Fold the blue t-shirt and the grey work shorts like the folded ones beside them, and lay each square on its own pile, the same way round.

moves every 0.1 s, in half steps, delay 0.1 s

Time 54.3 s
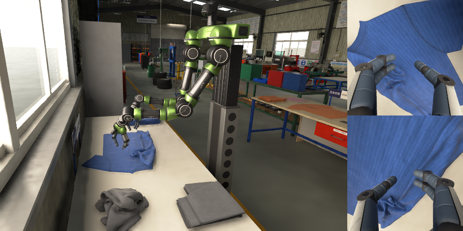C516 R424654679500600501561500579035t500473646i512526646m488525646e520600708 L420654599500600500414500551039t500529645i512472646m488472647e521589600

R536512411500452500500 L541512537500544500500
R536512411499452498500 L541512537502544499500
R537512413499452498500 L541512537502542499500
R535512414497452500500 L541512537500542500500
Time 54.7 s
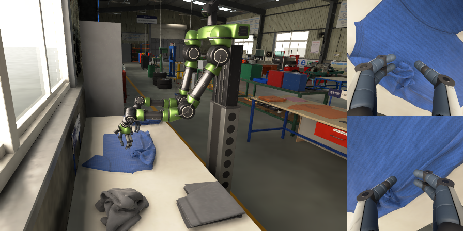C516 R429656665500600501539499592036t500473646i512526646m488525646e519600706 L426656605500600500429500570039t500529645i512472646m488472647e525591602

R534512418498454501500 L538512536500540500500
R532510422498458501500 L536510535500540500500
R530510429500462500500 L533510530502536499500
R528510436499464498500 L530508527502532499500
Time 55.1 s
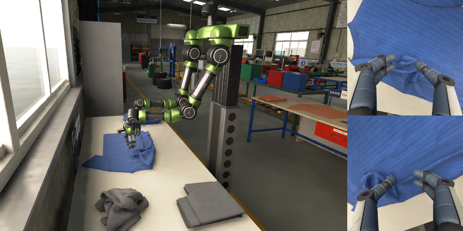C516 R434658653499600500515500599036t500473646i512526646m488525646e517599703 L432658611500600500446500584039t500529645i512472646m488472647e527592603

R522508445499470498500 L526508522500528500500
R520506455500474500500 L521506519500522500500
R514504470 L516504513500516500500
hold
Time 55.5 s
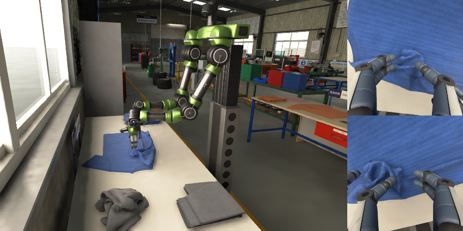C516 R438659644500600501498499600036t500473646i512526646m488525646e514599701 L435660614500600500459500591039t500529645i512472646m488472647e528593603

hold
hold
hold
hold
R502506499 L501506502
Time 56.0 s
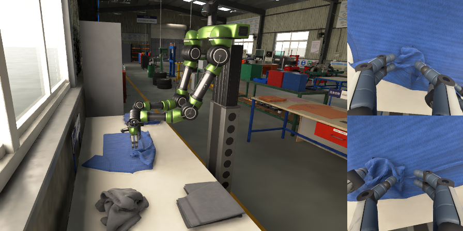C516 R438660643500600501496499600036t500473646i512526646m488525646e514599701 L436660615500600500462500593039t500529645i512472646m488472647e528593604

R503516497 L501516502
R505532496 L501530502
R507544496 L500542500
R507554496 L500552500
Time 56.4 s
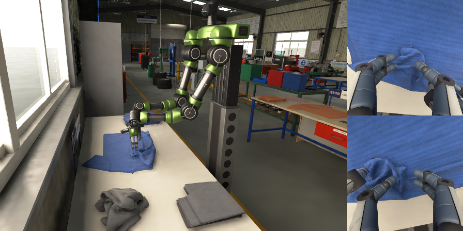C516 R439663642500600501496499600036t500473646i512526646m488525646e514598700 L436663615500600500462500592039t500529645i512472646m488472647e527593604

R506558495 L498558501
R506558495 L498558501
R507556496 L498554501
R507548496 L500546500
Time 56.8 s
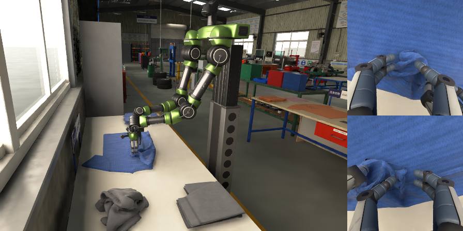C516 R439672641500600501496499600036t500473646i512526646m488525646e513598699 L435672615500600500462500592039t500529645i512472646m488472647e524591603

R506536498 L500536500
R504522499 L503522500
hold
hold
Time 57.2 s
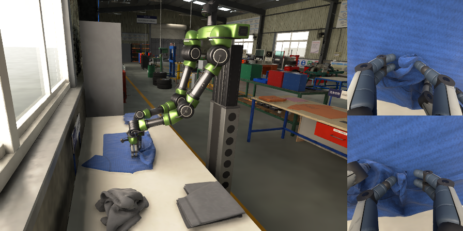C516 R440678641500600501496499600036t500473646i512526646m488525646e512598699 L435678615500600500462500592039t500529645i512472646m488472647e522590603

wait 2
Rt500503499i500499500m500499500 Lt500498500i500502500m500502500
Rt500509498i500494499m500494499 Lt500490497i500508498m500508498
Rt500503500i500498500m500498500 Lt500496499i500503499m500504499
Rt500509497i500493498m500493498 Lt500489497i500509498m500510498
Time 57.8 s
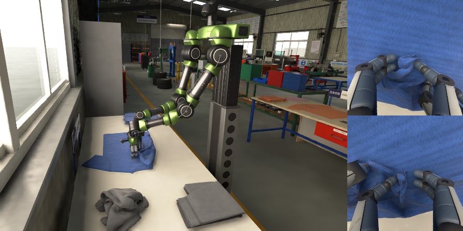C516 R440678641500600500496500600028t500478644i512523646m488523646e512598699 L435678615500600500462500592030t500523644i512476646m488476646e522590603

Rt500500501i500499500m500499500 Lt500500501i500500501m500501500
Rt500505499i500496499m500496499 Lt500491498i500508499m500508499
Rt500498501i500502501m500502501 Lt500483493i500515495m500515495
Rt500507498i500495499m500495499 Lt500478491i500518494m500518494
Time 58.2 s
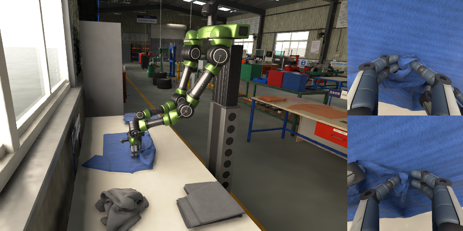C516 R440678641500600500496500600022t500481644i512520645m488520645e512598699 L435678615500600500462500592018t500517643i512482645m488482645e522590603

Rt500500501i500499501m500499501 Lt500481491i500517494m500516494
Rt500504499i500497500m500497500 Lt500491497i500509498m500509498
Rt500514495i500489497m500489497 Lt500496500i500505499m500504500
Rt500501500i500499500m500499500 Lt500500502i500502500m500501501
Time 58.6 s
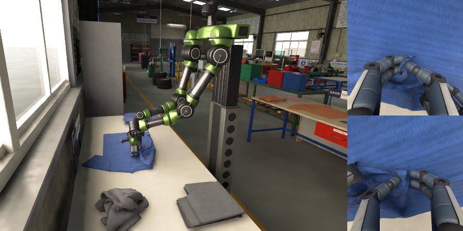C516 R440678641500600500496500600017t500484644i512518646m488517646e512598699 L435678615500600500462500592000t500507639i512490643m488492643e522590603

Rt500506499i500495499m500495499 Lt500501502i500501501m500500501
Rt500495503i500503502m500503502 Lt500503502i500500501m500499501
Rt500503500i500497500m500497500 Lt500503502i500499501m500499501
Rt500507497i500493498m500494498 Lt500503502m500498501
